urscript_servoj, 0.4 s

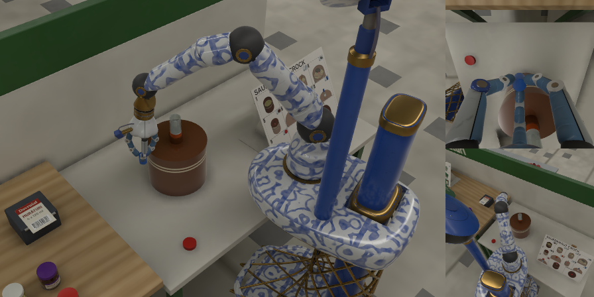R joints -31 34 -6 93 13 47 62, 516 258 244, 4 14 -99, 72 -69 -6, 21, tips 0 -18 147, 15 9 147, -17 10 146. Torso joints 583. Base. Camera -305 1113 1381, 38 -62 -69, -84 -54 2
servoj([-0.5393, 0.5990, -0.1033, 1.6294, 0.2214, 0.8265, 1.0851])
rq_move(218)
set_thumb([0.000, -0.018, 0.147])
set_index([0.015, 0.009, 0.147])
set_middle([-0.017, 0.010, 0.146])
set_torso([0.583])
set_base([0.000, 0.000, 0.0000])

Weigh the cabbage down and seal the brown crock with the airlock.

servoj([-0.4178, 0.4437, -0.1292, 1.6933, 0.2109, 0.9427, 0.9578])
rq_move(244)
set_thumb([0.000, -0.014, 0.145])
set_index([0.008, 0.005, 0.144])
set_middle([-0.012, 0.006, 0.144])
